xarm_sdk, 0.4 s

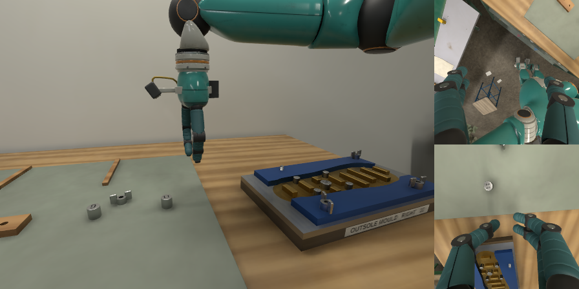R 476 -318 941, 0 0 -100, 85 -53 0, 22, tips 0 -20 145, 12 19 147, -12 18 147. L 327 330 1318, 0 0 -100, 0 -100 0, 126, tips 0 75 145, 12 -74 147, -12 -74 147. Base. Head -46 16. Camera 173 -67 1067, 67 -69 -28, -72 -70 0
right.set_servo_cartesian([476.5, -318.4, 941.3, 179.9, 0.3, 57.8])
right.set_gripper_position(149)
right.move_thumb(0.0, -20.3, 145.5)
right.move_index(11.5, 19.3, 146.7)
right.move_middle(-11.5, 18.5, 146.9)
left.set_servo_cartesian([326.6, 329.8, 1317.8, 179.9, -0.2, 0.1])
left.set_gripper_position(850)
left.move_thumb(0.0, 75.1, 145.5)
left.move_index(11.5, -74.1, 146.5)
left.move_middle(-11.5, -74.1, 146.5)
base.move(0.0, 0.0, 0.0)
head.move(-45.8, 16.1)

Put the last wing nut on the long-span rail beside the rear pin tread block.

right.set_servo_cartesian([532.0, -222.2, 937.1, 179.7, 0.3, 73.4])
right.move_thumb(0.0, -21.0, 145.3)
right.move_index(11.5, 19.6, 146.7)
right.move_middle(-11.5, 18.1, 147.0)
left.set_servo_cartesian([326.8, 329.9, 1317.2, 179.8, -0.2, 0.0])
base.move(-0.2, 0.2, 0.0)
